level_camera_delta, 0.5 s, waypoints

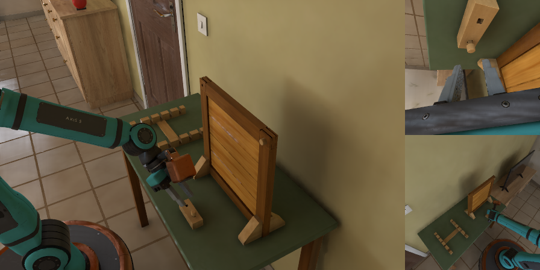R -95 787 742, 56 76 -34, 53 -1 85, 32. Base. Camera 1585, -3 60 80, 100 5 0

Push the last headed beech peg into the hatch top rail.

R522543488499500500500 B500500500
